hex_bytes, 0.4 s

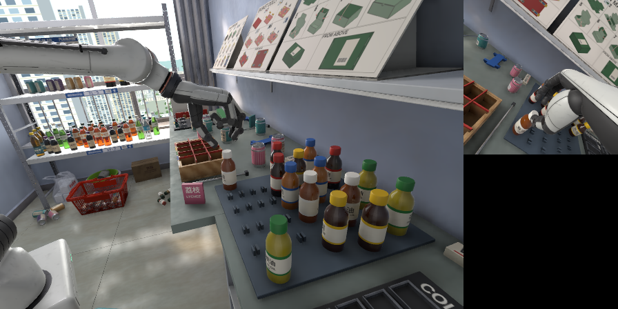R -43 206 622, 22 97 9, 91 -24 33, 40, tips 21 36 177, 34 97 178, 8 97 178, -14 57 94, -31 55 85. Base. Camera 1219, -3 39 92, 100 8 0

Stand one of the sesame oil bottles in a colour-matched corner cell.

77881284380780680DB5B800800800800800800800800800800800800800800800800800800
